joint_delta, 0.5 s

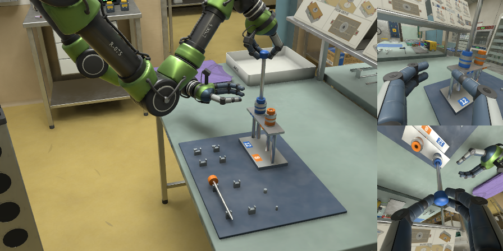R joints -7 28 110 -28 -99 -115, 663 -181 341, 38 22 -90, -46 89 3, 18, tips 0 -18 145, 12 17 146, -12 17 146. L joints -9 20 53 94 -78 -17, 664 -63 157, 69 -72 0, -72 -69 0, 45, tips 0 31 145, 12 -30 146, -12 -30 146. Torso joints 739. Base. Camera -81 -1025 735, 43 75 -50, 86 -51 -2

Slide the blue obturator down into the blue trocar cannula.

R500420447504619562485t500521491i500483493m500483493 L500500500500500500501t500500500i500500500m500499500
